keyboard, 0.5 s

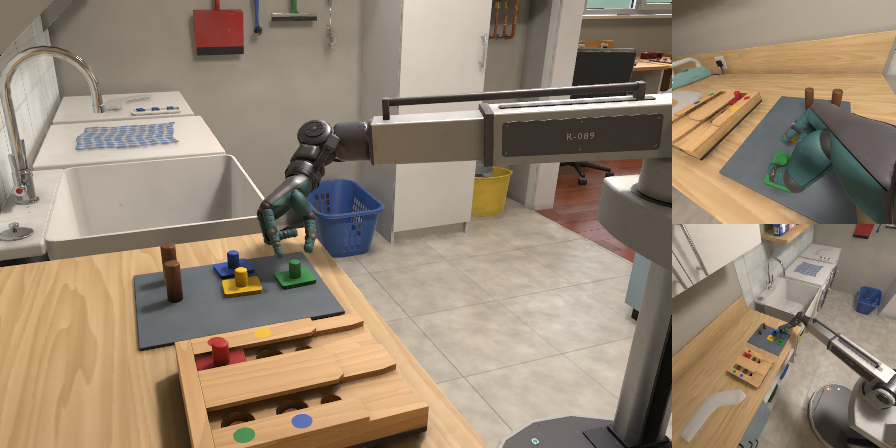R -69 395 867, 30 70 -65, -91 0 -42, 18, tips 15 22 122, 15 73 123, 6 36 87, -8 31 78, -18 32 70. Base. Camera 1339, 0 38 93, 100 0 0

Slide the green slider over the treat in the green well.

> d1 f24 e1 x1
